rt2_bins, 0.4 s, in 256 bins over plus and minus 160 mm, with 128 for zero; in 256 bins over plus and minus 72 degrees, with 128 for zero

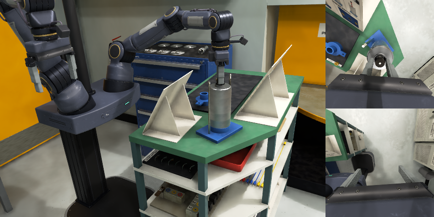R 343 -402 1217, 0 0 -100, 0 -100 0, 110. L 630 123 1088, 0 0 -100, 50 -87 0, 35. Base. Camera 1023 -864 1453, -52 75 -42, 84 54 -7

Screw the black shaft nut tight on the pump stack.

0 128 128 128 128 128 128 0 128 128 128 128 128 213 173 128 128 128
